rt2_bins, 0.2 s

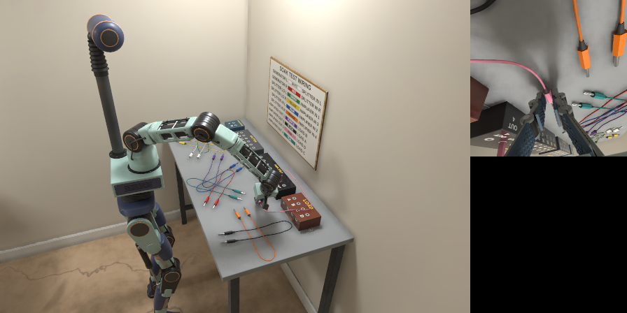R 539 -182 37, 6 56 -83, -100 9 -1, 14. Base. Camera 41 -1360 1098, 25 80 -54, 95 -30 0

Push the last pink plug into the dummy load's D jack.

0 132 125 156 106 130 127 255 128 128 128
